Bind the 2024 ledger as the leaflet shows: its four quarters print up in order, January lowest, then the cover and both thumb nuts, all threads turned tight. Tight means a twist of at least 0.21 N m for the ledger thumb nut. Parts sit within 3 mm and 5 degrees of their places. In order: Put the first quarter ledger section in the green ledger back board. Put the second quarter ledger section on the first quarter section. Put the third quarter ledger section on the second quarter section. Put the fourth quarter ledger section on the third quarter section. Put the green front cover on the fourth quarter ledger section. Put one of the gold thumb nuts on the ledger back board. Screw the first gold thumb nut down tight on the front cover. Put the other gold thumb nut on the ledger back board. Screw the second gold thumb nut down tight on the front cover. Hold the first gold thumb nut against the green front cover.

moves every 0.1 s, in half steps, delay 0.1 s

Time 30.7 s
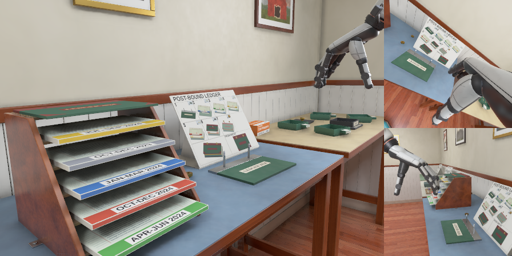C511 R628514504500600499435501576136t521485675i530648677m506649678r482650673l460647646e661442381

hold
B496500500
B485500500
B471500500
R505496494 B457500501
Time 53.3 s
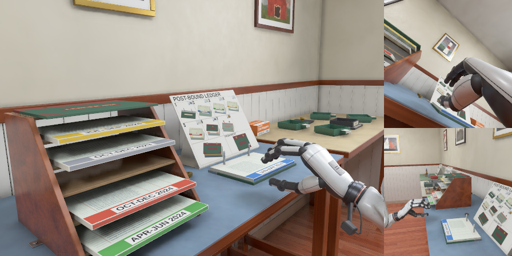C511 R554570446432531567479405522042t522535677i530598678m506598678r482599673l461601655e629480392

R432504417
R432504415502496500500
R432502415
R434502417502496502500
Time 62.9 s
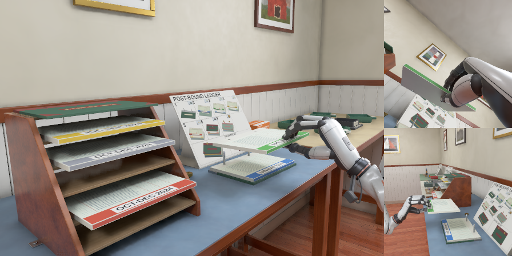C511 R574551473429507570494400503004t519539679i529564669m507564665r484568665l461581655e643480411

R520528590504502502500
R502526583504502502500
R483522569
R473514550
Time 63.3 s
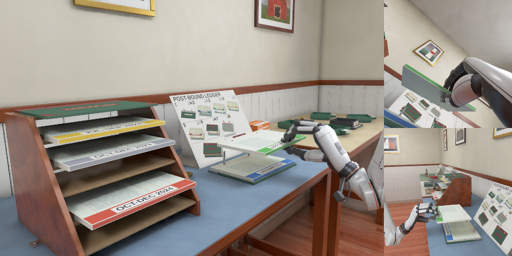C511 R577559495429504571495400500004t518539679i529564669m507564665r484568665l461581655e648495424

R473508534
R483502514
hold
hold
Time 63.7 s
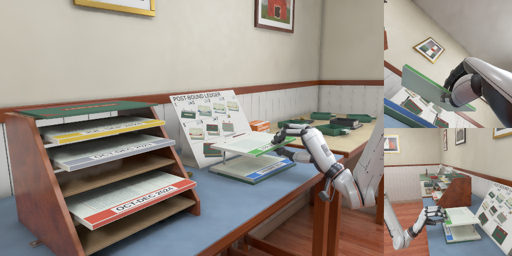C511 R572562502430504571495400500004t519539679i529564669m507564665r484568665l461581655e647498425

hold
hold
R500496500
R500500502500502502500
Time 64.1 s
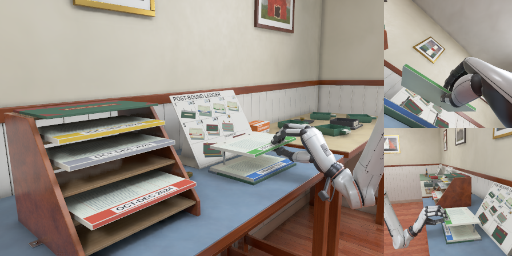C511 R572561502430504571495400501004t519539679i529564669m507564665r484568665l461581655e646498424

R500508504496502502500
R498514504494502501500
R498512504494500501500
R500508502
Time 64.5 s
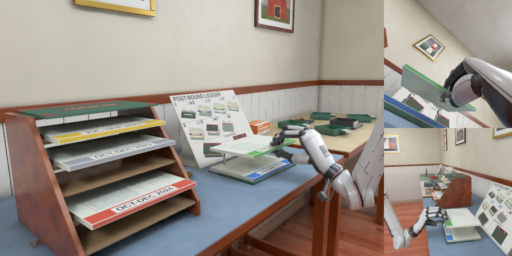C511 R572564503431507572495400504004t518539679i529564669m507564665r484568665l461581655e646498424

R502504500498500500500
R502504498
R502504498
R502504498
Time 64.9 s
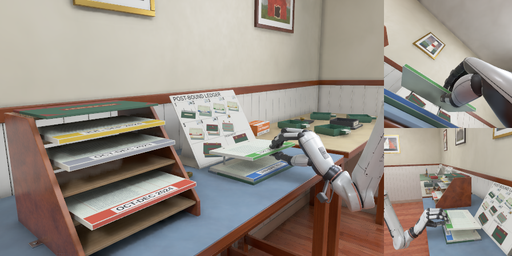C511 R571566503431509572494400507004t518539679i529564669m507564665r484568665l461581655e645499424

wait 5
R500498498
hold
hold
hold
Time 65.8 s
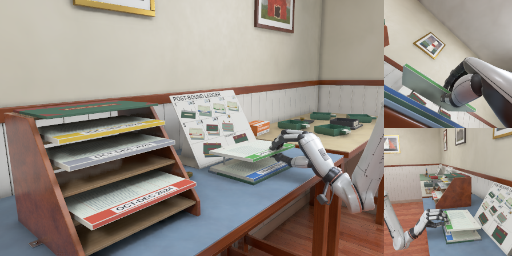C511 R571567503431509572494400507004t519539679i529564669m507564665r484568665l461581655e645500425

hold
R504498500
hold
R504498500
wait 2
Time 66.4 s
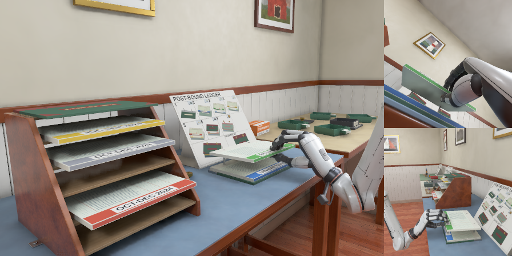C511 R572567503431509572494400507004t518539679i529564669m507564665r484568665l461581655e645500425

R502496498
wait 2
R502502498500500500500
R500506498500500498500
R500510498
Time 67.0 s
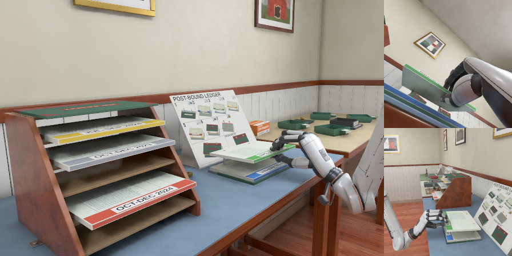C511 R572568503431510572493401507004t518539679i529564669m507564665r484568665l461581655e645500425

R502510498
R502514498
R502514500
R500514500498500500500
